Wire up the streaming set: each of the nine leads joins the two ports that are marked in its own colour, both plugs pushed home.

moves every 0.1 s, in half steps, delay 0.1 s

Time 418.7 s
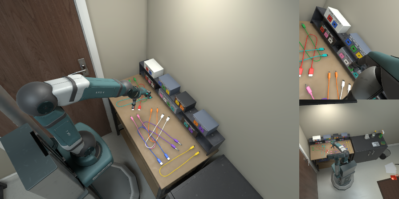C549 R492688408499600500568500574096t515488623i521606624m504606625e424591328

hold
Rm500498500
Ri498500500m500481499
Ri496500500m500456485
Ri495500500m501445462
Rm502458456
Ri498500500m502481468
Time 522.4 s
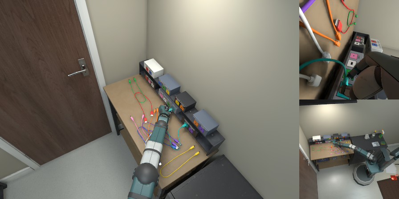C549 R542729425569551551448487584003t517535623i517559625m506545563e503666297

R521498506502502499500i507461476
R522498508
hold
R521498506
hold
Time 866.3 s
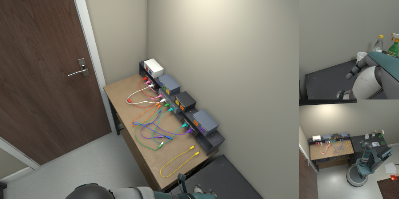C549 R563695298529578556593491465018t515523624i515571625m506543574e475585263

B560500501
B563500500
B565500500
B566500500
B565500500
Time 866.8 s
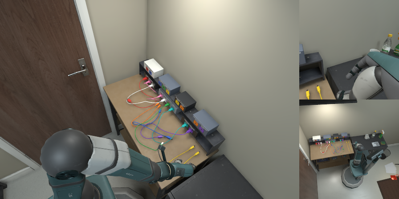C549 R545695328529578555593490465018t515523624i515571625m506543574e457585293

B561500500
B555500500
B548500500
B540500500
B530500500
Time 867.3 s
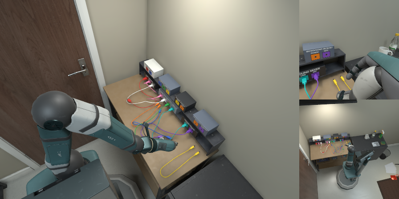C549 R530695352529578555593490465018t515523624i515571625m506543574e442585317

B519500500
B508500500
R502500499
hold
hold
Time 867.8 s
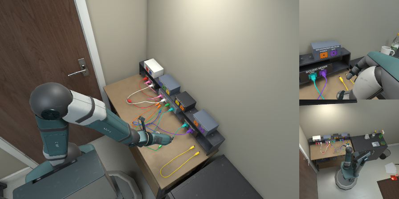C549 R527695356529578555593490465018t515523624i515571625m506543574e439585321

hold
R503530500t500498500i500501500
R507562500502502499500
R510582503i500501500
R507586502
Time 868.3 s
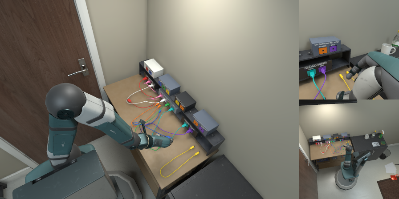C549 R529709357529578556593490465021t515522625i515572625m506543574e452589325

R500578500502500499500
R499566498
R496554498
R494540499
R496522498
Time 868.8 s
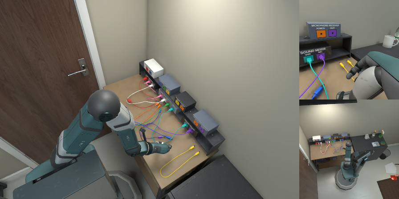C549 R528724357530577556593490464021t515522625i515572625m506543574e471601330

hold
R500500500
hold
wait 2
R490520510500498500500
R483540520500494500500
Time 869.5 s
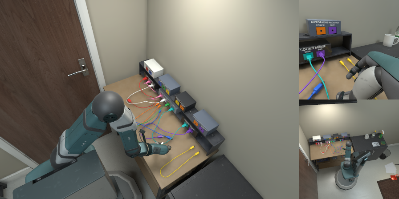C549 R528725357530577556593490464021t515522625i515572625m506543574e473603332

R484548522500494500500
R486546518502494499500
R490542513
R493534508
R498524504
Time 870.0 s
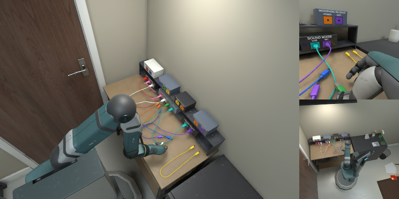C549 R524737361528576558594490469021t515522625i515572625m506543574e483614338

R498516501
R500508500
R500504500
Rt499505500i500496500
hold
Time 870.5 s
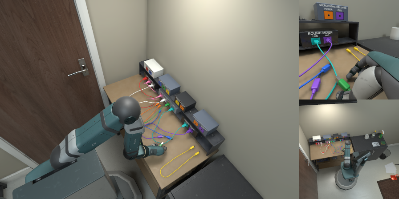C549 R523739362527576558595490469019t517523624i515571625m506543574e484616338

Ri500496500
Rt498505500i500496500
Ri500496500
Rt498505500i500495500
Rt498505500i500495500
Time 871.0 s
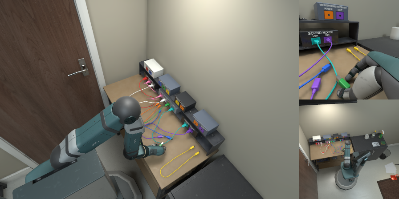C549 R523739362527576559595490469010t517529625i516565625m506543574e484616338

Rt498505500i500495500
Rt498505500i500495500
Rt498506499i500495500
Rt498502499
Rt499506498i501495498m500500499
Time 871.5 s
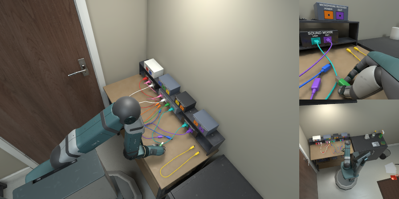C549 R523740362527576558595490469003t517533625i515560626m506543574e484616338

Rt499510497i502490496m500500497
Rt499514495i502488495
Rt499510497i501492497m500500497
Rt499506499i500496499m500500497
Rt500505499m500500497
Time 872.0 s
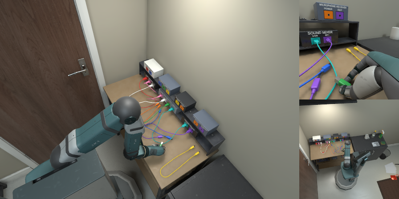C549 R524740362527576558594490469001t516535624i516559625m506544571e484616338

Rm500500497
Ri501494498m500500497
R500502500501502502500t500504499i501495499m500500497
R500504500509508508500t500503499i501496499
R499506498520516513500
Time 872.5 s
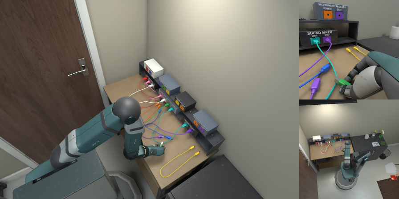C549 R524740362527575561593496465002t516535624i516560626m506544566e484616338

R499508498528518504500m500500501
R498510497531518492500
R498510497534516485500
R496510498534514482500i500495498
R496508498533512481500t500504499
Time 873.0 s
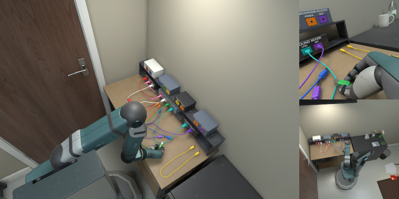C549 R523741361541554574587500452002t517535624i516559625m506544567e492628341

R496508498532510479500m500500499
R499506498520506487500t501504499
R499502498
R500500500502500499500
Rt500503499i500497499m500500501
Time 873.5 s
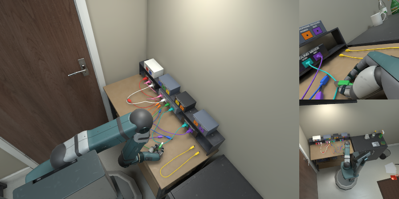C549 R523741361548538579585500448002t517535624i516559625m507544566e496639342

Rt500504499i500495499
Rt501508498i501491498m500501500
Rt501509497i501490497m500501498
Rt501510497i502490497m500500497
Rm500500497
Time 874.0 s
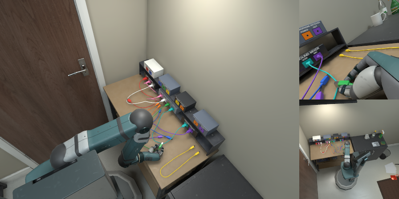C549 R523741361548538579585500448001t517535624i516558625m507545565e496639342

hold
hold
hold
R500498500
R501482504501500502500
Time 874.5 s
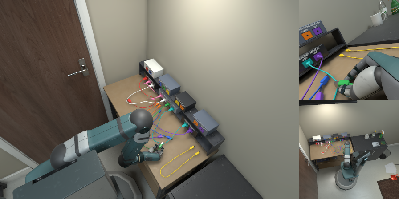C549 R523741361548538579585500448001t517535624i516558625m507544563e496639342

R503464510504500502500
R500450520509498506500
R495442534517498512500
R488438551526496518500
R480438564531496525500
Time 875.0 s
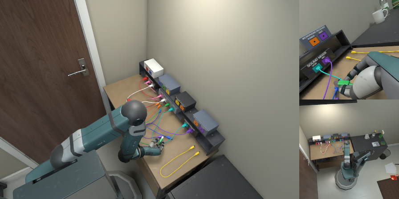C549 R522726371543530585585518451001t517535624i516558625m507544563e487622344

R475442573534496529500t502512496i501488495m500501499
R474448579537496533500t502510497i501490496
R475454583536498535500
R473460585534500539500t502512496i502488496
R473464587533500541500t501515495i502486495
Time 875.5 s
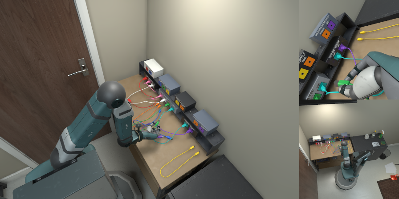C549 R515713390535514593575555463002t518535624i516558625m507545563e467604348

R472466590530502540500t502517494i503484494
R476470592528504541500t501519494i503482493
R479472595527506543500t502520492i504479491
R482474600523508545500t502521492i504478491
R488478601521512545500
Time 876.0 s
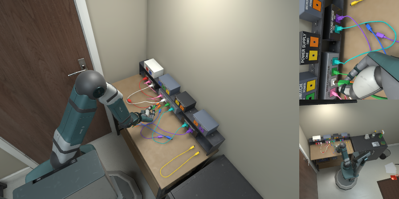C549 R509704418538504592540589480000t518536624i516558625m507545563e452597350

R497484600518514541500
R505488598516514538500
R514494586513514530500
R522500573507512522500
R527504557504508515500
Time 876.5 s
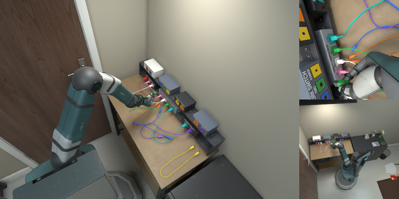C549 R513702439547506588512598487000t518536624i517558625m507545563e451600357

R531506542504506509500
R530508530502506506500t501518494i503481492
R525506521t500511496i501487495
R514504509t500508498i500489496
R504502502
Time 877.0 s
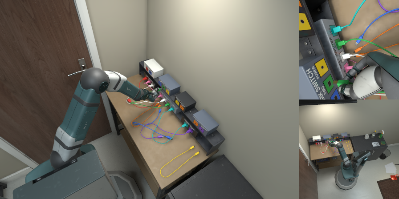C549 R520704447551507586507599488001t518535624i517558625m507545563e454605362

Rt501509497
Ri501490497
hold
R501500502
R504500502502500499500
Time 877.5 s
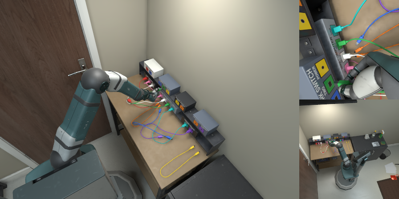C549 R520704447551507586507599488001t518535624i516558626m507545562e454605362

R505500504
R506500505502500499500
R506500505500500497500
R506500505500500497500
R505500504502500499500
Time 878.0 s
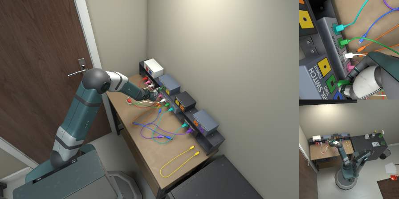C549 R521704449551505586509599489001t518535624i516558626m507545562e455606363

R507502502
R507502502
R506500505500500500500
R506498505
R508498504
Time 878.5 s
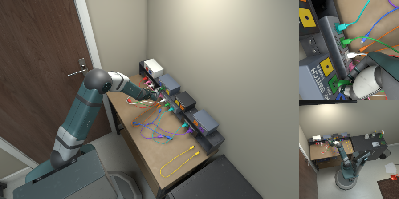C549 R523704450551505586509599489001t518535624i516558626m507545562e456607363

R510500503
R511500504500500500500t501510497i502488495
R510500507t501512496i502486494
Rt500516495i503484494
R500500500t500518493i503482493
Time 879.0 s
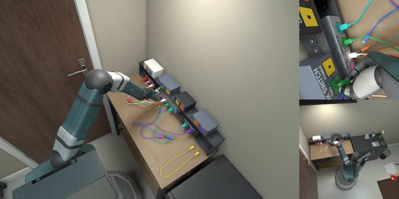C549 R524704450551505586509599489001t517536624i516558625m507545562e457608364

R500500500t500519493i503481493
hold
hold
hold
hold
Rt501522491i504477490
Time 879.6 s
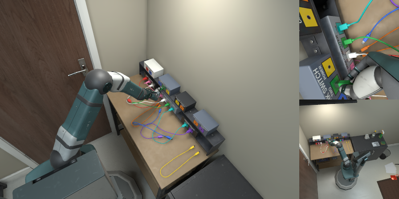C549 R524704450551505586509599489000t517536624i516558626m507545562e456607364

R504498502t501524490i505475489
R505498504i505475488
Rt501524490i503474488
R506498505
R506496505
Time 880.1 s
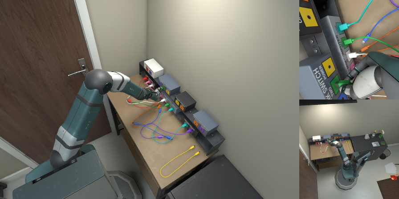C549 R524704450551505586509599489000t517537624i517559626m507545562e456607364

R509496506
hold
R510496507
R512496509
R513496508
R513496508502500499500
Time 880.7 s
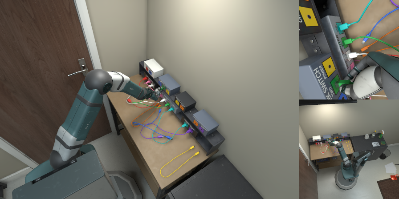C549 R524704450551505586509599489000t517537624i517559626m507545562e457608364

R514496509
R516496511
hold
hold
hold
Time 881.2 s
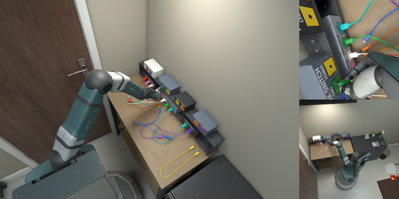C549 R525704450552505586509599489000t517537624i517559626m507545562e457608364

hold
R514496509
hold
R516496511
R516496511
R517496510
R518496511
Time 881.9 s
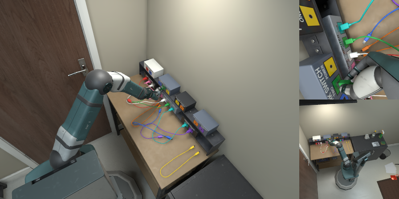C549 R525704451552505586509599489000t517537624i517559626m507545562e457608364

R518496511502500499500
hold
R517496513
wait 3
R520496513
hold
R520496513
R521496515
hold
R522496516502502499500
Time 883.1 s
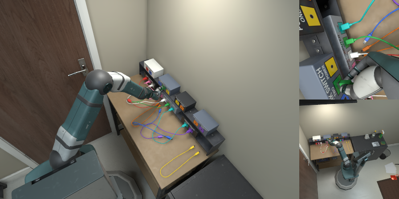C549 R525704451552505585509599489000t516538624i517559626m507545562e457608364

hold
R522494516
hold
hold
R521496515
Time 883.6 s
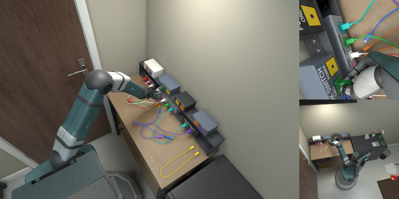C549 R526704451552505585508599489000t515538623i517559626m507545562e457608364

hold
R517496512
R509496506502500499500
R501496502i504474488
R501496502t502514495i502483493m500499503
R503496500t500499499i500498498m500497506
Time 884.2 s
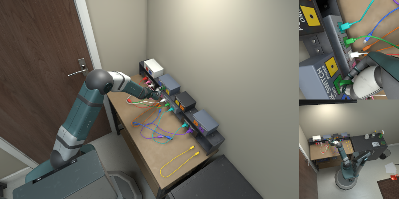C549 R526704451552505585508599489000t515538624i516559626m507545563e457608364

R503496498t500490501i499507500m500499507
R502498496t500488501i500508500m500500505
R498500487t500489501i500507500m500500504
R495500474500502500500t500495500i500503500m499500503
R493498453500504500500t500499500
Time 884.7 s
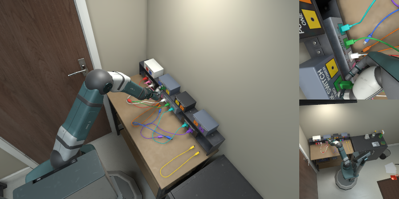C549 R525703448553504585509599489015t515526624i516568625m507543571e456606362

R489492441499504498500m500500502
R479476455496498495500i500499500m500500502
R471460477492488486500m500500502
R461454491483472473500
R459454498475460459500
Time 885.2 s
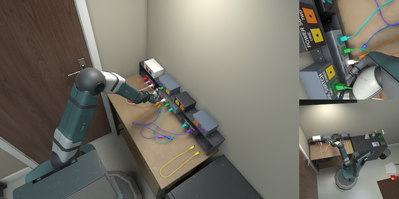C549 R518696439545505589521597484015t515526624i516568626m506543574e451598354

R460458507469452448500
R462466513466448443500
R466472518463448440500
R467474519464446437500
R467478522462446436500
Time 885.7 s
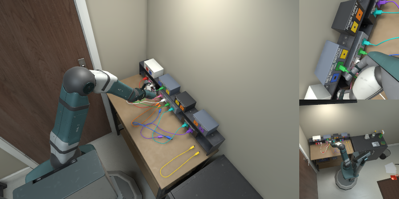C549 R507687442506522597575564481015t515526624i516568626m506543574e445594349

R469480525462448436500
R470484527464450435500
R469486528464450435500
R467486529464450435500
R467486529466450433500
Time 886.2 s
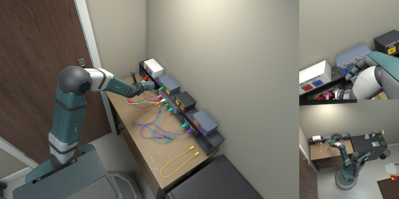C549 R498684448486558581599506513015t515526624i516568626m506543574e443593349

R467488529466450431500
R467492529466452431500
R465492531466452431500
R465494531469454431500
R465496531470454430500
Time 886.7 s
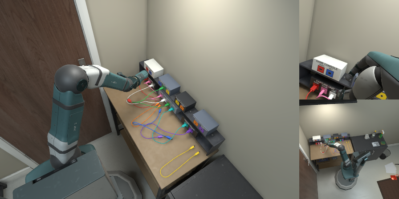C549 R490683456506585552564456563015t515526624i516568626m506543574e440592350

R465498531471454427500
R465500531471456427500
R464502529472456426500
R466504528474458425500
R466506528477460425500
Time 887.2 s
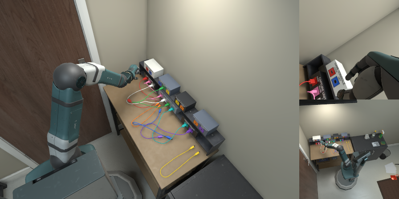C549 R483683462543580541504453588015t515526624i516568626m506543574e437594354

R467506527478462427500
R471506524480466430500
R475506521482470436500
R479506518486474444500
R482508513490480453500
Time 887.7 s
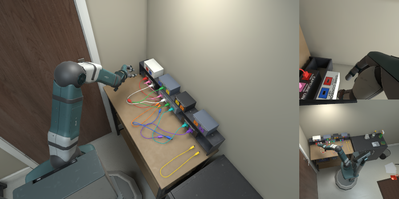C549 R478683468572550548455482587015t515526624i516568626m506543574e435596359

R484506512491484462500
R488504511492488469500
R493504508495490476500
R495504504
R498500501500498497500
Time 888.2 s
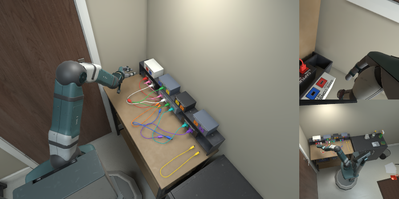C549 R475684471578534553443500582015t515526624i516568626m506543574e435598362

hold
R500500500500500500500
B499500500
B492500500
B479500500
B465500501
